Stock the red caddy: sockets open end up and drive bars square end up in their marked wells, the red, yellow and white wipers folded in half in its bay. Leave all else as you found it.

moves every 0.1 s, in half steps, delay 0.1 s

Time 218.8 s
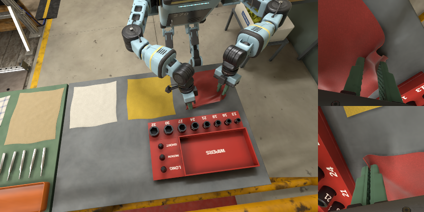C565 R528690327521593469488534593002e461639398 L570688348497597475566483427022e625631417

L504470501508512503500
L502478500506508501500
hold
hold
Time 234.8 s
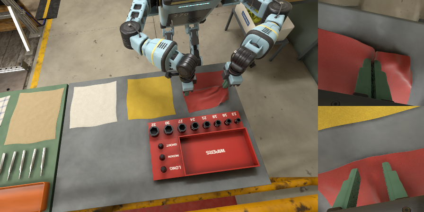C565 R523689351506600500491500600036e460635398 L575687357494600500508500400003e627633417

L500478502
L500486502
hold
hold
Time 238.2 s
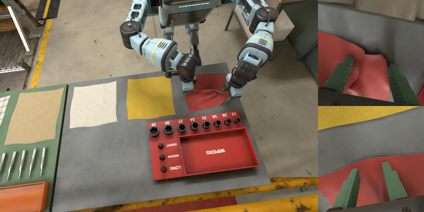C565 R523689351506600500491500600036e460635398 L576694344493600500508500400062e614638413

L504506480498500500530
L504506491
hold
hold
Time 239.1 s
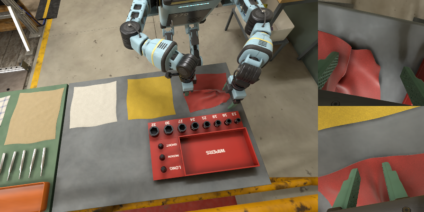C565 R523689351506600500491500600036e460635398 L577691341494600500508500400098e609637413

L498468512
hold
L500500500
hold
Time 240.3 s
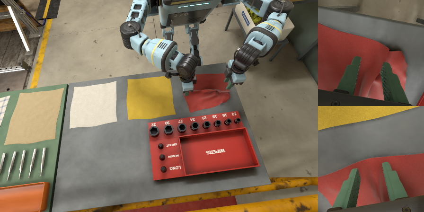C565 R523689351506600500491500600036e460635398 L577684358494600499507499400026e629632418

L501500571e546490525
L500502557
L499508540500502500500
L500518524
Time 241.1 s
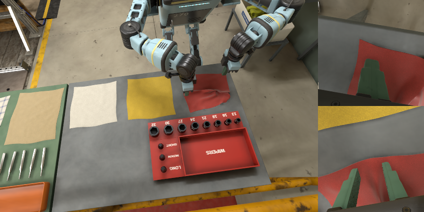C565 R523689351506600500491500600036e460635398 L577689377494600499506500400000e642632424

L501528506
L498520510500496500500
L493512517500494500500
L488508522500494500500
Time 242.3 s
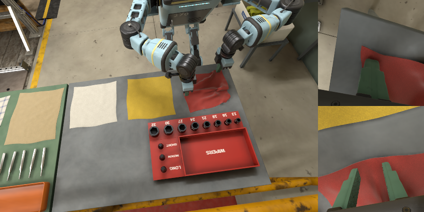C565 R523689351506600500491500600036e460635398 L572694387495600498519499402000e643634425

L483508525502492500500
L484504523502492500500
L484498520502494500500
L492482509e496484499
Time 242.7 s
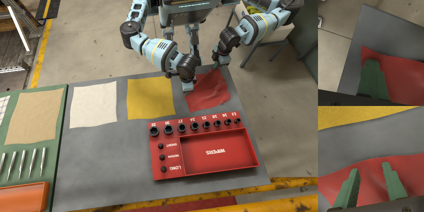C565 R523689351506600500491500600036e460635398 L569694391495600498525499403000e642634425

L502464500e503476505
L505456495e501476504
L505454495
L505460495
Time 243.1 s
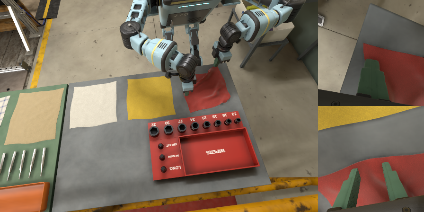C565 R523689351506600500491500600036e460635398 L569688392494600498526500403000e642630425

L505470495
L502484498
hold
hold
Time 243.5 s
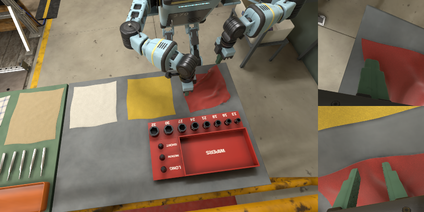C565 R523689351506600500491500600036e460635398 L570681391494600498526500403000e642627426

hold
L503502484500500502536
R502500500 L508504467
L510506453
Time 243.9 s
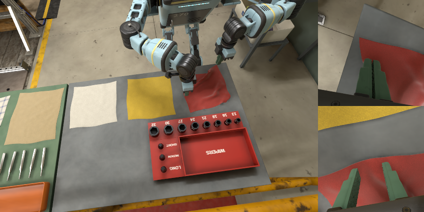C565 R523689351506600500491500600036e460635398 L570681389494600498526500403008e642627426

R502500500500498498500 L512508443
R504498501500496498500 L513508437500502502500
R504500501 L513506437
R506500503500496500500 L511508447
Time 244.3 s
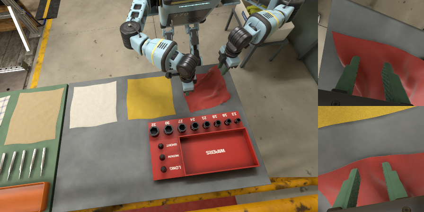C565 R524688351507600501490500599036e460635398 L573683376493600498525500403036e639629423

R508502503500494498500 L509512459500500500500
L505520470
R502504500500498500500 L502528480
R502508500 L502528488
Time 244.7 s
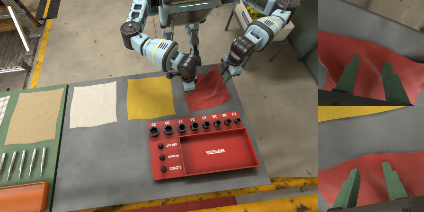C565 R525689351508600501487500599036e460635398 L575687368492600499525501403036e636632421

R500512500 L501524494
R500514500 L500520498
R500514500 L500518498e500502500
R500514500 L500516500
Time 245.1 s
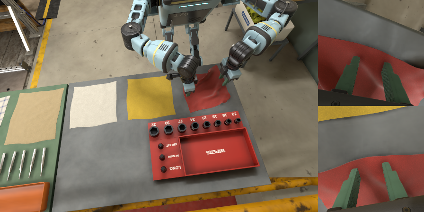C565 R525692351508600501486500599036e461636398 L575692366492600498525500403036e635635420

R500514500 L500514500
R500514500 L500516500
R500512500 L500516500
R500510500 L500512500
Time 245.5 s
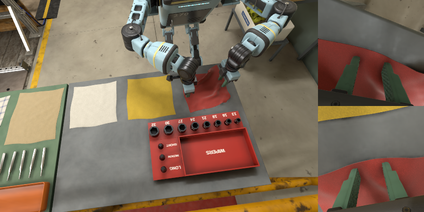C565 R525694351507600501486500599036e461638398 L575694366492600498525500403036e635635420

hold
hold
R500510500500500500490 L500512500500500500490
R500510500500500500490 L500512500500500500490
R500510500500500498490 L500512500500500500490
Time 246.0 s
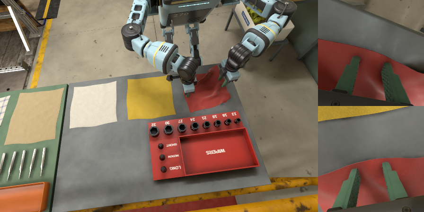C565 R525694351507600500486501599036e460638398 L575694366492600498525500403035e635636420

R499510496500500498490 L501512496500500500490
R499510496502500500490 L501512496500500500490
R501510496502500500491 L500512498500500500490
R500510498500500500491 L500512498500500500490
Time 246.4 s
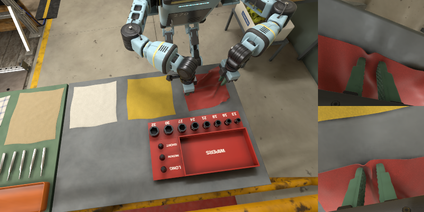C565 R525694352508600501486500599018e460638398 L575694367492600499525501403019e635636420

R498510498500500500495 L503512496500500500494
R498510498500500500495 L503512496500500500494
L500512498500500500495
L500512498500500500495
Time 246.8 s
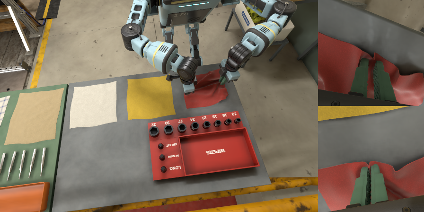C565 R525694352508600501486501599004e460638398 L575694367492600498525501403010e635636420

R498508498 L503510496500500500495
R498498498 L503498496
R498484498500498502500 L503486496
R498472498500494502500 L502476498
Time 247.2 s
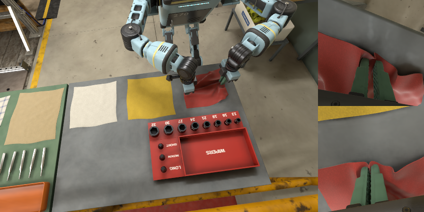C565 R525694352508600501486501599003e460638398 L575694366492600498525500403008e635635420

R500468500 L502470498
R498468500500496500500 L503468496
R498468500500494500500 L503468496500502500500
R498472502 L502470498
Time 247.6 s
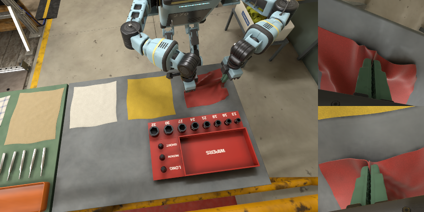C565 R525687351508600501482501598003e460635398 L575688366492600498525500403002e635633421

R500478502502496500500 L502476500
R498486500 L500486500
hold
hold
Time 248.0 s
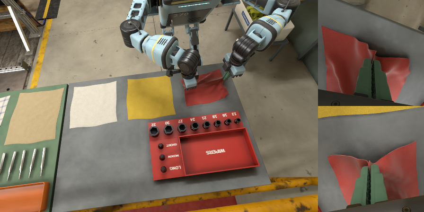C565 R525682352508600502479500598003e461632398 L575683366492600498524500403002e635630421

L502500500
R500498500 L502498500
R500484502498502500500 L502484498498502500500
R497468504 L502468498
R497456506496502501500e495470505 L500456498496504497500e500492502
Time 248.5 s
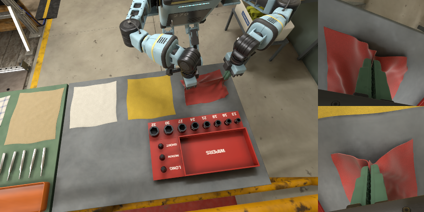C565 R525680352508600501480501598003e461632398 L576680365492600497523499403002e635630421

R499450506496502501500e495466505 L500450498496504497500e493468503
R497448506496502499500 L502448498496504497500
R497448506496502499500 L503446496496506499500
R497450504494502499500 L501450496496506499500
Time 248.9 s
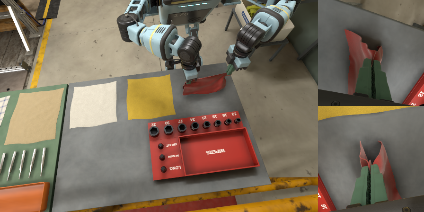C565 R524669353508600498482504598003e459625399 L576669365493600495520496402002e634623422

R498448502492502499500 L501446492492504499500
R496446497488504498500 L502448490488504498500
R497446495484506499500 L500448486484506497500
R497448493482506499500 L501448484483506495500
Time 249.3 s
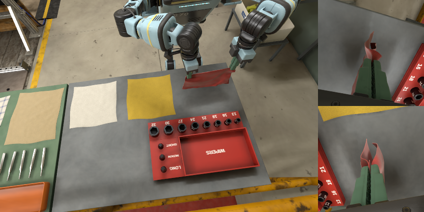C565 R524657353509599490484512598003e458620401 L576657363494599488516489402002e633618423

R497452493482504497500 L501450484482504497500
R497460493486504498500 L498460487484504497500
R497470493490502500500 L500472490488502498500
R499486496494502499500 L501484494
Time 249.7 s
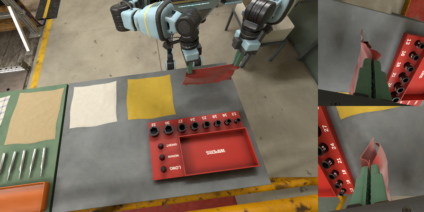C565 R523647352511597478488523596003e455615403 L575647360495597476512477404002e632613424

R500496500498500500500 L500494498498500500500
L500500500
hold
hold
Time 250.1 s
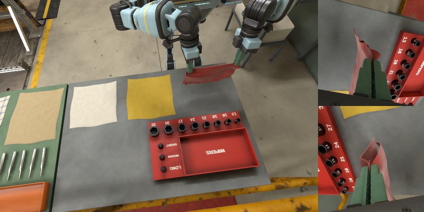C565 R523646351511597476488525596003e455614403 L575646359495597474512475404002e632612425

hold
hold
hold
hold
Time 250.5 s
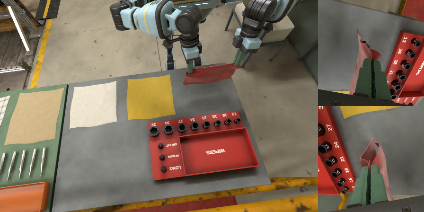C565 R524646351511597476488525596003e455614403 L576646359495597474512475404002e632612425

hold
hold
hold
hold
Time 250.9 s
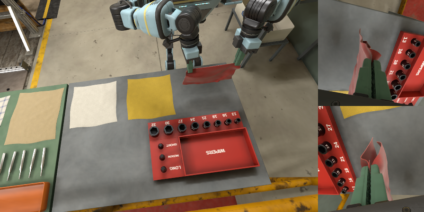C565 R524646351511597476488525596003e455614403 L576646359495597474512475404002e632612425

hold
hold
hold
hold
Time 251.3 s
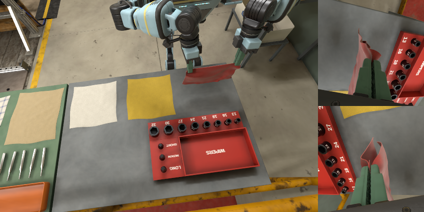C565 R524646351511597476488525596003e455614403 L576646359495597474512475404002e632612425

hold
B506499500
B517498500
B530497500
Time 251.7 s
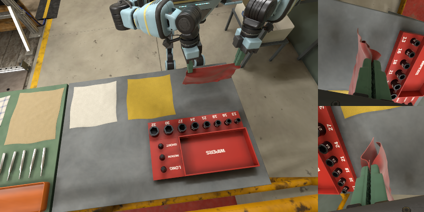C565 R524645351511596476488525596003e455614402 L576646358495596474512475404002e632612424

B542496501
B551496501
B557495501
B559494500
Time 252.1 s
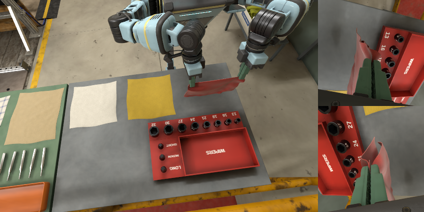C565 R524646330511597476488525596003e456614385 L577646338495596474513475404002e633612407

B559494500
B556495501
B550495501
B540496500
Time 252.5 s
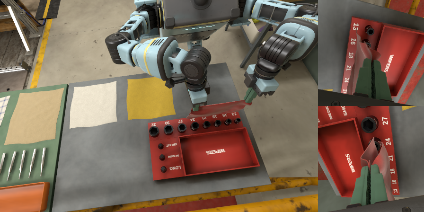C565 R526646304511597476487525596003e457614359 L578646312496597474513475404002e634612381

B528497500
B515499500
hold
hold
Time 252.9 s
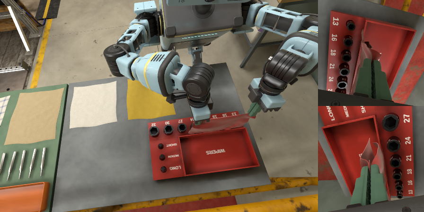C565 R526646293511597477487525596003e457614345 L578646301495597475513475404002e634612367

hold
hold
hold
hold
